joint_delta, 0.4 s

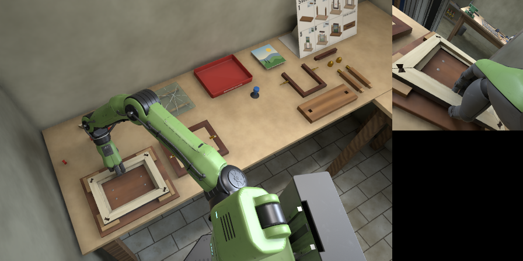R joints -62 131 68 77 33, 427 -419 855, -2 6 -100, -32 95 6, 23, tips 14 26 124, 24 64 125, 6 65 125, -10 43 56. Torso joints 595. Base. Camera 203 130 1922, -8 -54 -84, -99 14 1

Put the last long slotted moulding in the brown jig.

R496500498499498504t500497500i500503500m500503500r500499500 B500500500
